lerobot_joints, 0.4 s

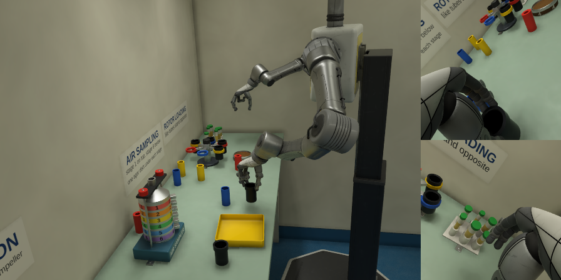R joints 31 72 -53 118 36 -52 56, 598 -349 1053, -1 0 -100, 99 15 -1, 64, tips 12 11 134, 26 91 136, 7 91 136, -11 43 71. L joints -26 67 -37 132 -4 -37 51, 306 330 928, 0 0 -100, -93 36 0, 43, tips 14 -21 134, 26 -80 135, 7 -81 135, -11 -44 64. Torso joints 925. Base. Camera -153 1537 1589, 43 -84 -33, -90 -44 -8
{"right_j1.pos": 30.9, "right_j2.pos": 71.7, "right_j3.pos": -53.5, "right_j4.pos": 117.5, "right_j5.pos": 36.1, "right_j6.pos": -52.1, "right_j7.pos": 56.2, "right_grip.pos": 61, "right_thumb_x.pos": 12.1, "right_thumb_y.pos": 10.9, "right_thumb_z.pos": 134.0, "right_index_x.pos": 25.9, "right_index_y.pos": 90.8, "right_index_z.pos": 135.7, "right_middle_x.pos": 6.8, "right_middle_y.pos": 90.8, "right_middle_z.pos": 135.5, "right_ring_x.pos": -10.7, "right_ring_y.pos": 43.4, "right_ring_z.pos": 71.4, "left_j1.pos": -26.4, "left_j2.pos": 66.9, "left_j3.pos": -37.5, "left_j4.pos": 132.3, "left_j5.pos": -4.0, "left_j6.pos": -36.8, "left_j7.pos": 50.5, "left_grip.pos": 42, "left_thumb_x.pos": 13.7, "left_thumb_y.pos": -20.8, "left_thumb_z.pos": 133.9, "left_index_x.pos": 25.6, "left_index_y.pos": -79.5, "left_index_z.pos": 135.4, "left_middle_x.pos": 7.1, "left_middle_y.pos": -80.7, "left_middle_z.pos": 135.3, "left_ring_x.pos": -10.6, "left_ring_y.pos": -43.7, "left_ring_z.pos": 64.3, "t1.pos": 925.3, "forward.pos": 0.0, "left.pos": 0.0, "turn_left.pos": 0.0}

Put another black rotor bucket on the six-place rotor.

{"right_j1.pos": 30.9, "right_j2.pos": 71.9, "right_j3.pos": -53.4, "right_j4.pos": 117.7, "right_j5.pos": 36.2, "right_j6.pos": -52.1, "right_j7.pos": 56.3, "right_grip.pos": 61, "right_thumb_x.pos": 12.3, "right_thumb_y.pos": 11.3, "right_thumb_z.pos": 134.0, "right_index_x.pos": 25.9, "right_index_y.pos": 90.4, "right_index_z.pos": 135.7, "right_middle_x.pos": 6.8, "right_middle_y.pos": 90.9, "right_middle_z.pos": 135.6, "right_ring_x.pos": -10.9, "right_ring_y.pos": 43.4, "right_ring_z.pos": 70.6, "left_j1.pos": -6.8, "left_j2.pos": 61.8, "left_j3.pos": -45.8, "left_j4.pos": 135.9, "left_j5.pos": 4.7, "left_j6.pos": -53.9, "left_j7.pos": 49.7, "left_grip.pos": 27, "left_thumb_x.pos": 14.8, "left_thumb_y.pos": -38.4, "left_thumb_z.pos": 130.5, "left_index_x.pos": 24.6, "left_index_y.pos": -71.0, "left_index_z.pos": 134.0, "left_middle_x.pos": 6.8, "left_middle_y.pos": -71.0, "left_middle_z.pos": 132.8, "left_ring_x.pos": -10.6, "left_ring_y.pos": -45.5, "left_ring_z.pos": 60.4, "t1.pos": 924.3, "forward.pos": 0.0, "left.pos": 0.0, "turn_left.pos": 0.0}
